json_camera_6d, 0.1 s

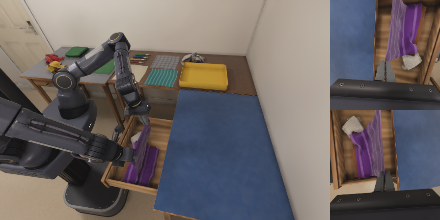R -138 212 683, 37 43 83, 93 -8 -37, 2. L -100 64 798, 30 74 60, -93 8 37, 2. Base. Camera 1589, -5 -69 -72
{"right": {"position": [-0.138, 0.212, 0.683], "rotation": [0.092, -0.902, 0.423, 0.925, -0.080, -0.370], "gripper": 0.002}, "left": {"position": [-0.100, 0.064, 0.798], "rotation": [-0.227, 0.665, -0.712, -0.928, 0.075, 0.366], "gripper": 0.002}, "base": [0.000, 0.000, 0.000]}

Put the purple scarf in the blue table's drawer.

{"right": {"position": [-0.126, 0.220, 0.689], "rotation": [0.088, -0.902, 0.423, 0.925, -0.084, -0.370], "gripper": 0.000}, "left": {"position": [-0.089, 0.072, 0.804], "rotation": [-0.218, 0.666, -0.714, -0.929, 0.081, 0.360], "gripper": 0.003}, "base": [0.000, 0.000, 0.000]}
